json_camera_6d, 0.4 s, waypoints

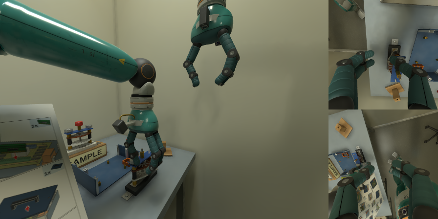R 104 -73 264, -1 99 10, 77 7 -63, 39, tips 0 -29 146, 12 28 146, -12 28 147. L -58 144 297, 0 99 10, -86 -5 50, 34, tips 0 23 144, 12 -28 146, -12 -28 147. Base. Camera 277, 0 -99 -11
{"right": {"position": [0.104, -0.073, 0.264], "rotation": [0.632, -0.074, 0.771, 0.775, 0.072, -0.628], "gripper": 0.039, "thumb": [0.000, -0.029, 0.146], "index": [0.012, 0.028, 0.146], "middle": [-0.012, 0.028, 0.147]}, "left": {"position": [-0.058, 0.144, 0.297], "rotation": [-0.502, 0.085, -0.861, -0.865, -0.053, 0.499], "gripper": 0.034, "thumb": [0.000, 0.023, 0.144], "index": [0.012, -0.028, 0.146], "middle": [-0.012, -0.028, 0.147]}, "base": [0.000, 0.000, 0.000]}

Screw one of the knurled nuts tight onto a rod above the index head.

{"right": {"position": [0.103, -0.072, 0.263], "rotation": [0.641, -0.070, 0.764, 0.767, 0.065, -0.638], "gripper": 0.039, "thumb": [0.000, -0.029, 0.146], "index": [0.012, 0.028, 0.146], "middle": [-0.012, 0.027, 0.147]}, "left": {"position": [-0.071, 0.145, 0.301], "rotation": [-0.499, 0.084, -0.862, -0.866, -0.054, 0.496], "gripper": 0.050, "thumb": [0.000, 0.040, 0.147], "index": [0.012, -0.028, 0.146], "middle": [-0.012, -0.028, 0.147]}, "base": [0.000, 0.000, 0.001]}
